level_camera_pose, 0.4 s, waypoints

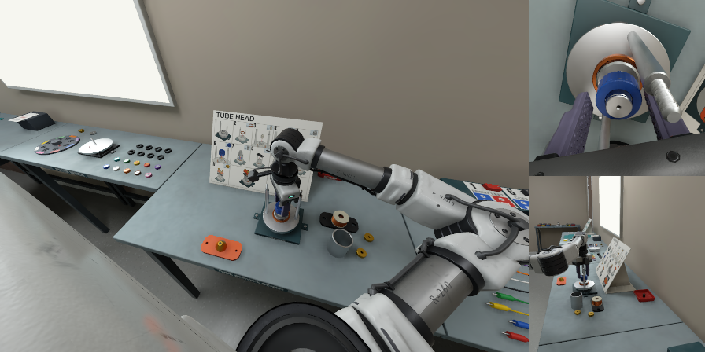R 54 449 349, 0 100 0, -27 0 96, 50. Base. Camera 545, 0 68 74, 100 0 0
R514612337500600500473500596050 B500500500

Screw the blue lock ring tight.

R514612337501600500442500581050
